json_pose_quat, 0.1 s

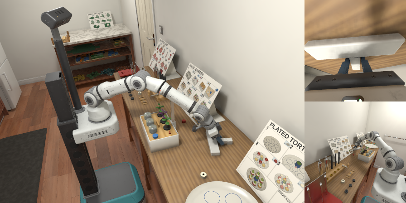R 683 -526 21, 47 -18 -86, 34 94 -1, 35. Base. Camera 87 -1404 920, 21 83 -51, 95 -30 -10
{"arm": {"position": [0.683, -0.526, 0.021], "rotation": [0.256, 0.168, 0.951, -0.049], "gripper": 0.035}, "base": [0.000, 0.000, 0.000]}

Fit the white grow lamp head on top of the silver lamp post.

{"arm": {"position": [0.683, -0.526, 0.022], "rotation": [0.256, 0.167, 0.951, -0.049]}}
